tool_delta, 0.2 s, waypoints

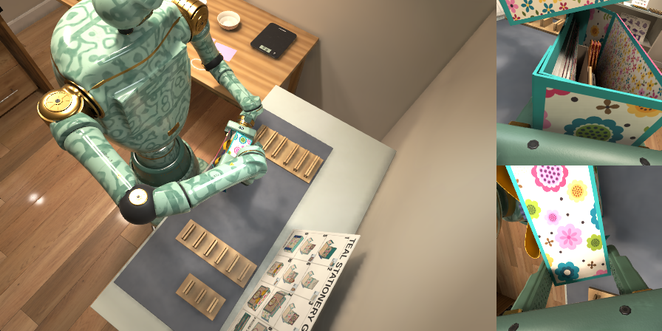R -11 897 426, -32 91 26, 86 40 -31, 61. L 2 994 550, -37 27 -89, -92 0 39, 57. Base. Camera 1875, 6 89 46, 100 -7 0

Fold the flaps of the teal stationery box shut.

R516500501500500500498 L500500500500500500497 B500500500
